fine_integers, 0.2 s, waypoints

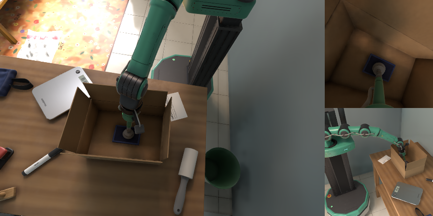R 310 637 25, 12 25 -96, 87 44 22, 40. Camera 214 793 673, -5 -40 -92, -100 -6 8
30971,63662,2475,-15830,-26422,-4351,4000

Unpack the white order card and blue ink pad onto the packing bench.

31023,63827,1675,-15822,-26416,-4385,4000
